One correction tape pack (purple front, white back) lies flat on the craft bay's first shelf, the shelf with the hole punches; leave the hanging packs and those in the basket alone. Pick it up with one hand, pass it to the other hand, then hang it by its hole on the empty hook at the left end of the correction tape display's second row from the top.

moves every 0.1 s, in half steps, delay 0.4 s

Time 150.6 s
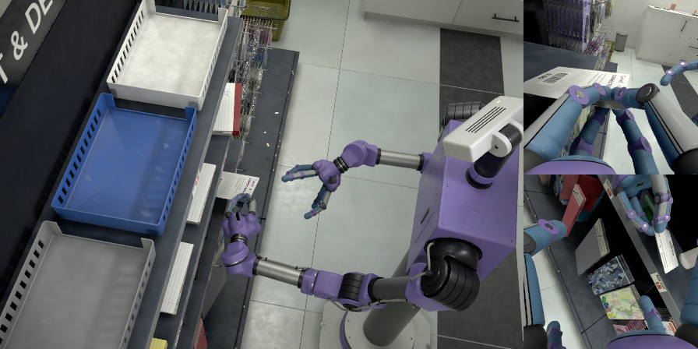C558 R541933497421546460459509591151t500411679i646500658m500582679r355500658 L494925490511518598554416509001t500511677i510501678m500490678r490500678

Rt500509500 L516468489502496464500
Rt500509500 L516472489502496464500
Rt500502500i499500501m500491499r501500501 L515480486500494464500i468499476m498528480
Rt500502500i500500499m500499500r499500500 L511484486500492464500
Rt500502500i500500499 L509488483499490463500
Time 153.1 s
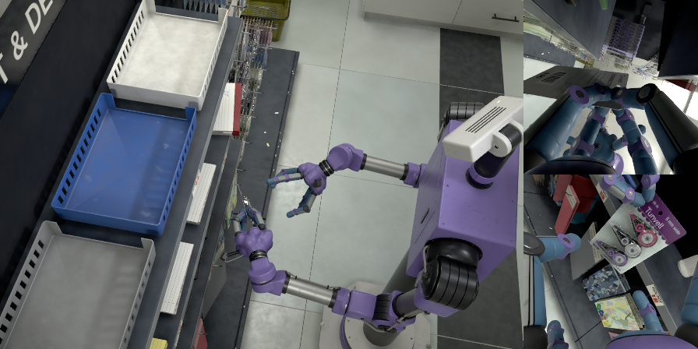C558 R526932493421546460459508591117t500431679i646500657m500568679r355500659 L495920471478521595413452491001t500511677i510502678m500490678r490500678

R491500496 L498504498i466501473
hold
hold
Lm500530478r528499481
hold
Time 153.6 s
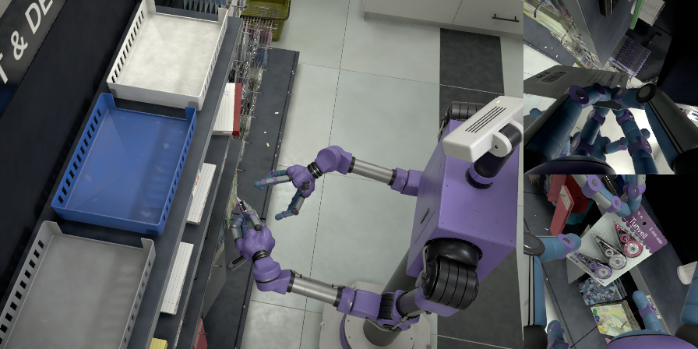C558 R517932491421547460459508591117t500431679i646500657m500568679r355500659 L494924469472529592406473479001t500511677i510501678m500490678r490500678

R489508494498500502500
R474518485497502504500
R459526478495502505500
R450532473495502505500
R452530475
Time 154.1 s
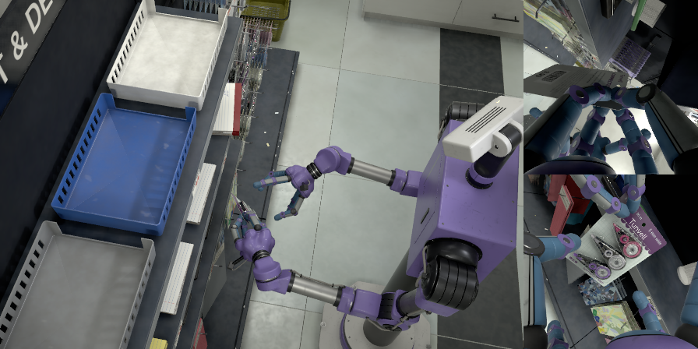C558 R516932491421547461459508591117t500431679i646500657m500568679r355500659 L494924469471529591406473479001t500511677i510502678m501491678r490500678

R459524478
R470516486 Li465500472m499530478r527499482
R479512490
R489504494
hold
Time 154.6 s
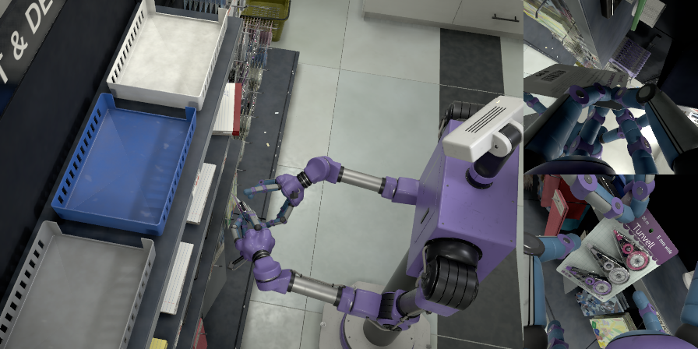C558 R506939485419542460460509591117t500431679i646500657m500568679r355500659 L494924469471529591406473479001t500511677i510502678m501491678r490500678

hold
Rt500505500m500495500
Rt500512500m500488500
Rt500512500m500488500
Rt500512500m500488500 Lt500482488m498531477r526499482
Rt500501500m500497500
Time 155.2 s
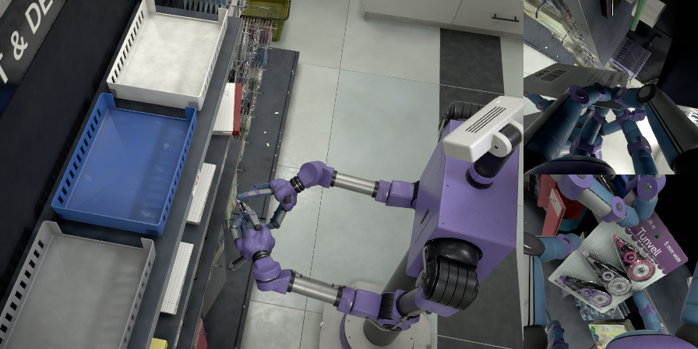C558 R501941482419543460460509591117t500431679i646500657m500568679r355500659 L494924469471529591406473479001t500511677i510502678m501491678r490500678

Rt500508498i497500503m500488497r501500500 L500500500500500498500
Rt500517495i493500506m500476493r504500503
Rt500525492i493500506m501466488r507500506 Li465501471
Ri492500506r507500505 Lt500481487
Rt500525492i492500506m500466488r505500504
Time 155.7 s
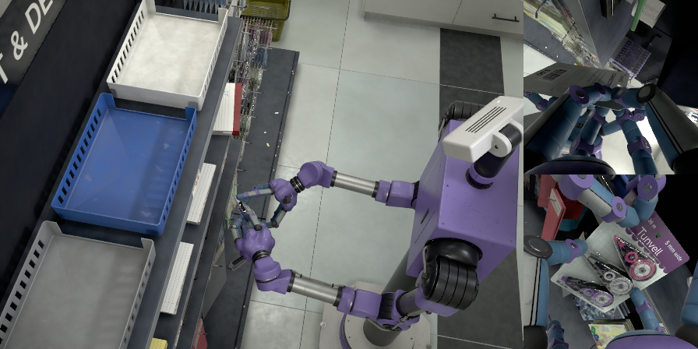C558 R501941482419543460460509591097t500442680i646500657m500559679r355500659 L494924469471529591406473479001t500511677i510502678m500491678r490500678

Ri492500506r505500503 Lm498531476
Ri492500505r507500504 Lr525499483
Ri492500505r505500503
Ri492500505r507500504
Ri492500505r507500504 Lt500490494i479500486m499518488r515500492
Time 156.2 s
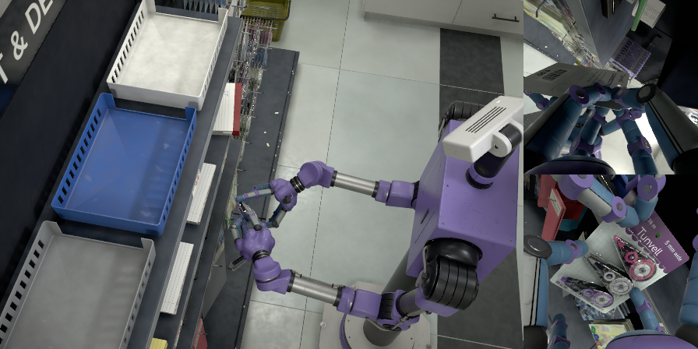C558 R501941482419543460460509591094t500444679i636500665m500557678r366500668 L494924469472529591406474479001t500511677i510502678m500491678r490500678

Ri491500505 Lt500499499i498500499m500502499r502500499
Ri494500503r505500502 Lt500502500i502500500m500498500r498500500
Lt500504500i503500500m500496500r496500500
Ri497500501r504500501 Lt500508500i509499500m500491500r490500500
Rr504500502 Lt500513501i518499500m500482500r479500499
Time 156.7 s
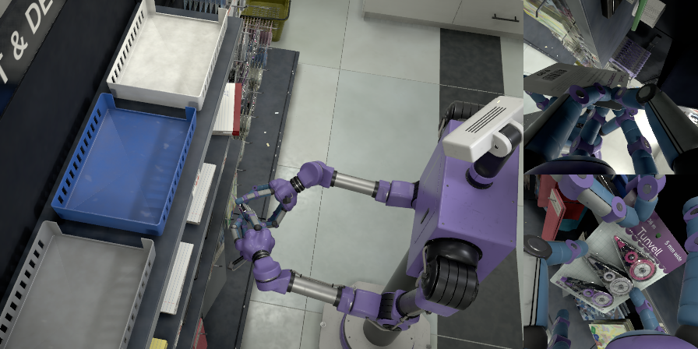C558 R501941482419543460460509591094t500444679i624500673m500557678r376500673 L494924469471529591406474479001t500511677i510502678m500490678r490500678

Lt500514501i516498500
Lr489500500
Lr497500501
hold
L503498492t500501500
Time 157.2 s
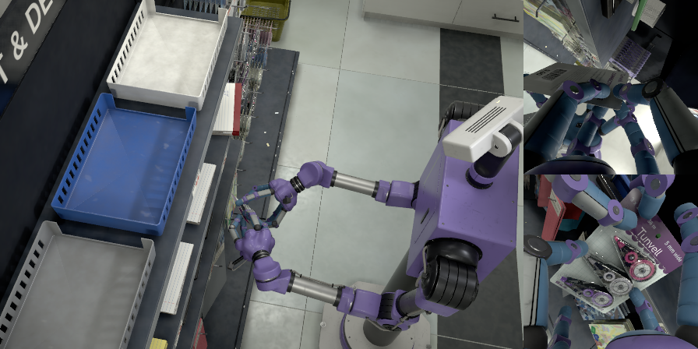C558 R501942482419543460460509591094t500444679i617500677m499557678r383500676 L494924469472529591406474479021t500521678i520502679m500481678r480500678

L509492475
L512486453
L518480434
R501494506500502500500 L518476420
R506480521500504498500 L518476414
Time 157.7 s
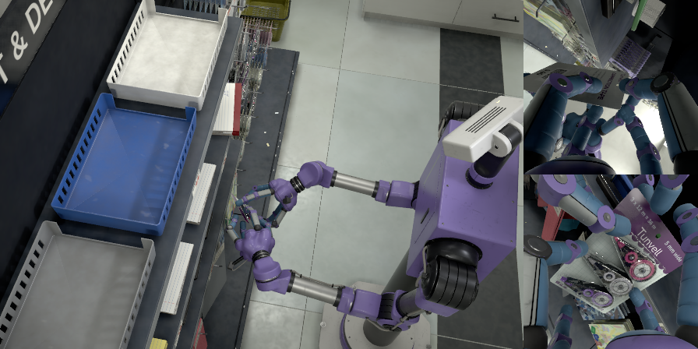C558 R501942483419543460460509591094t500444679i616500677m499557678r384500677 L494924469472529591406474479041t500530679i531500679m500470678r469500679

R513460541503506496500 L514476413
R520440556503508496500 L510478412
R527428566502510498500 L506482420
R530424568502512498500 L505486436
R530424568502512500500 L501490460
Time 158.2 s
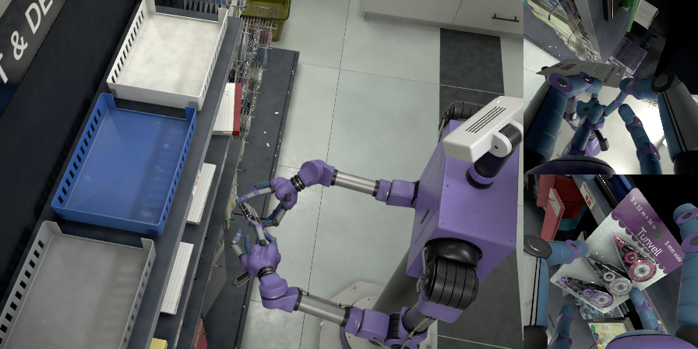C558 R502939486419543462462510592094t500444679i616500677m499557678r384500677 L499918449471529591406474479042t500531679i531500679m500470678r469500679

R532424569502512500500 L499496482
R534424569504512501500
R535424567504512501500t500524493i499500500m501465489
R533426567504514501500
R528424568506514499500
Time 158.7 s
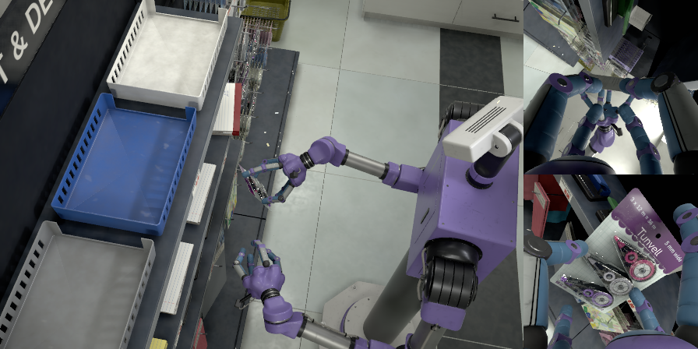C558 R508922502416546469470508595094t500444679i616500677m499557678r384500677 L500914432472529591406474479042t500531679i531500679m501470678r469500679

R520422569506516499500
R514418568506516499500
R507416564504516499500
R498416565505514497500
R490416565503514496500
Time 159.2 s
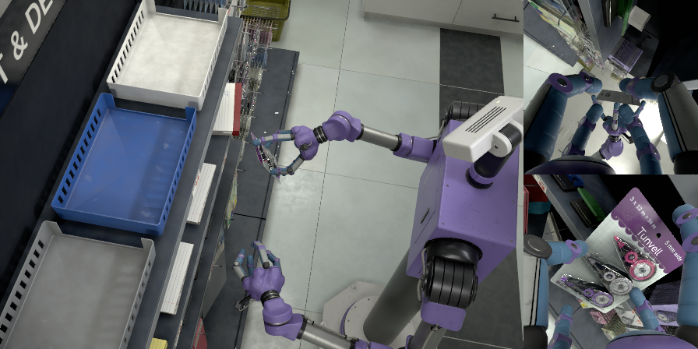C558 R518899523414548483483505598094t500444679i615500677m500557679r384500677 L500914432472529591406474479042t500531679i531500679m500470678r469500679

R484418566503512496500
R479422569503510496500
R475426573501510496500
R470430576500510498500
R465434579502508498500
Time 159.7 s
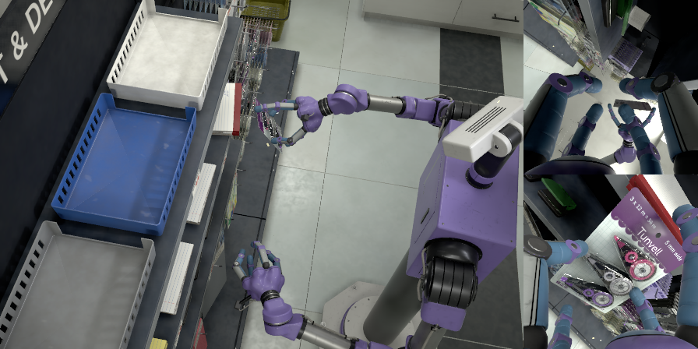C558 R518880539414550494495502600094t500444679i615500677m500557679r384500677 L500914432472529591406474479042t500531679i531500679m500470678r469500679

R461440580502508498500
R457444580502510498500
R459452572502510498500
R466466553
R476480532502504498500
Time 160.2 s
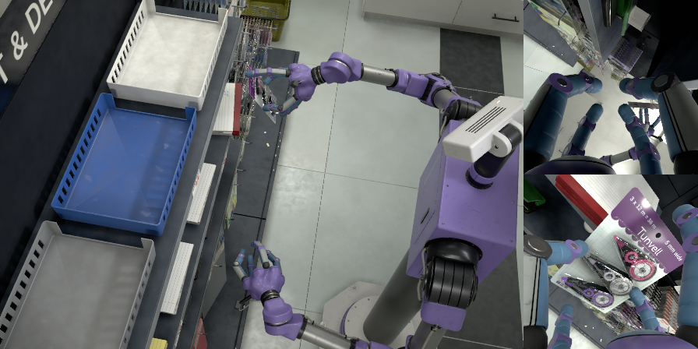C558 R511860559415553502503502600094t500444679i615500677m500557679r384500677 L500914432472529591406474479042t500531679i531500679m500470678r469500679

R487492516
R493498505
R498498502
R500498500500502500500
hold
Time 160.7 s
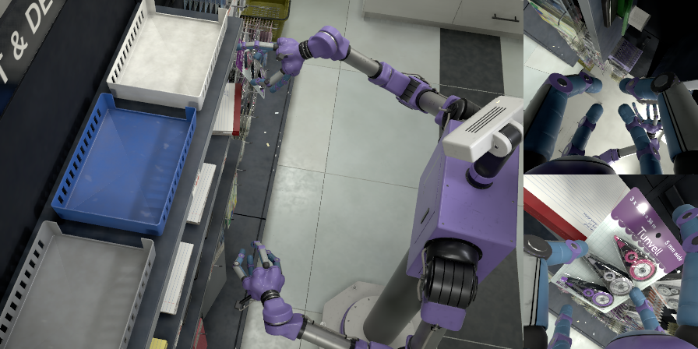C558 R502849575417555506508501600094t500444679i615500677m500557679r384500677 L500914432472529591406474479042t500531679i531500679m500470678r469500679

hold
R503504519
R505508538
R507512560
R509516573
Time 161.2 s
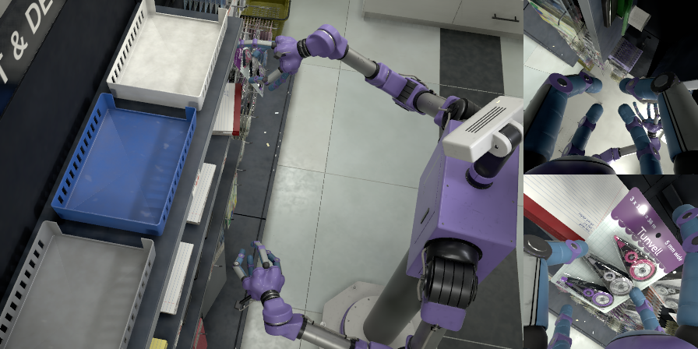C558 R501849576417555508510500600094t500444679i615500677m500557679r384500677 L500914432472529591406474479042t500531679i531500679m500470678r469500679

R510514571m499465488
R508510556
R501508537
R498510524
R493508515
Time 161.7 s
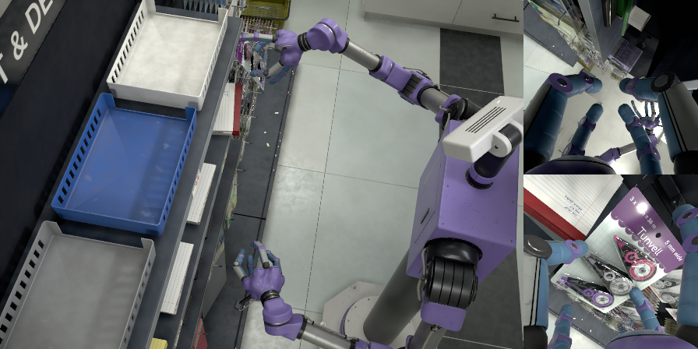C558 R502851587417555508510500600094t500444679i615500677m500557679r384500677 L500914432472529591406474479042t500531679i531500679m500470678r469500679

R492506511
R489506506
R489508504
R489506502
R494504501
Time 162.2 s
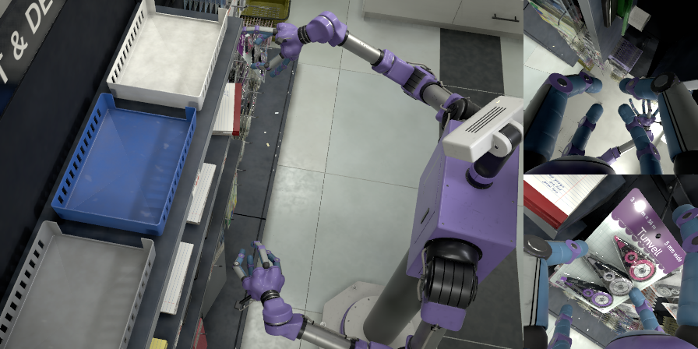C558 R502854597417555507509501600094t500444679i615500677m499557679r384500677 L500914432472529591406474479042t500531679i531500679m500470678r469500679

R496502501
hold
R500500500
hold
hold
